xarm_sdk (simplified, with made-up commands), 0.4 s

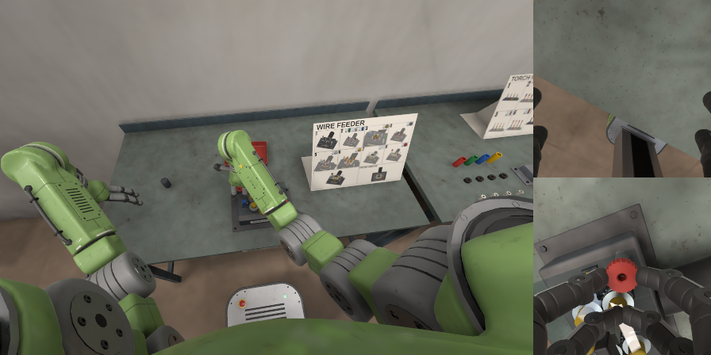R 496 23 126, -1 0 -100, 95 -32 0, 19, tips 18 -17 146, 18 18 146, -18 4 145, -18 -4 145. L 419 424 224, 0 0 -100, 49 -87 0, 126, tips 18 74 147, 18 -74 147, -18 -74 147, -18 74 147. Base. Head -8 58. Camera 102 -8 830, 52 -8 -85, -14 -99 0
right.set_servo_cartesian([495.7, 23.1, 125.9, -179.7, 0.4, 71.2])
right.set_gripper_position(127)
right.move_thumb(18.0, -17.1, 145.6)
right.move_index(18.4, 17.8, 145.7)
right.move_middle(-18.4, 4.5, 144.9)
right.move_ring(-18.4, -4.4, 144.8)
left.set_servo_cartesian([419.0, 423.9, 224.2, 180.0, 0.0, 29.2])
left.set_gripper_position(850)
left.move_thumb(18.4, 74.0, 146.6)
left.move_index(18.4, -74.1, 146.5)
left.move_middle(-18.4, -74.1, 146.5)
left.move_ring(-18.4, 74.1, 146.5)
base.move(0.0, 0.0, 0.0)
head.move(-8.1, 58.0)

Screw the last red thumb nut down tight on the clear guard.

right.set_servo_cartesian([495.6, 23.3, 126.4, -179.7, 0.2, 70.8])
right.set_gripper_position(136)
right.move_thumb(18.0, -18.7, 145.9)
right.move_index(18.4, 19.1, 146.0)
right.move_middle(-18.4, 5.7, 145.0)
right.move_ring(-18.4, -5.6, 144.9)
left.set_servo_cartesian([419.0, 424.0, 223.7, 180.0, 0.0, 29.2])
base.move(0.1, 0.1, 0.0)
head.move(-8.2, 57.8)
